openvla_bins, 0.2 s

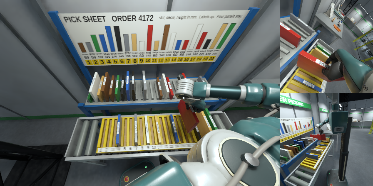R 296 87 595, 1 61 79, 100 -4 2, 4, tips 15 33 124, 16 60 125, 6 45 63, -10 43 56, -22 42 51. Base. Head -26 52. Camera 1578, 0 -61 -79

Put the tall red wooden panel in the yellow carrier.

92 139 131 128 128 128 0 128 128 128 128 128 128 128 128 128 128 128 128 128 128 128 128 128 128 128 128
